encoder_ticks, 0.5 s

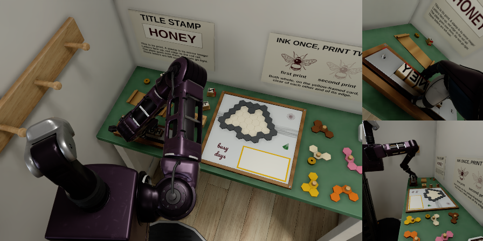R joints 104 7 -132 122 51 -76 145, 423 -2 34, 1 3 -100, 96 -29 0, 47, tips 13 15 105, 20 77 107, 6 73 105, -8 36 47, -18 35 43. Torso joints 674. Base. Camera -140 -249 980, 54 11 -84, 4 -99 -10
3234,2131,549,3440,2624,1183,3699,47,13,15,105,20,77,107,6,73,105,-8,36,47,-18,35,43,674,0,0,2048

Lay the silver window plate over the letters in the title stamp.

3233,2142,551,3450,2609,1186,3710,52,13,12,105,20,80,107,6,76,105,-9,35,47,-18,35,43,674,0,0,2048
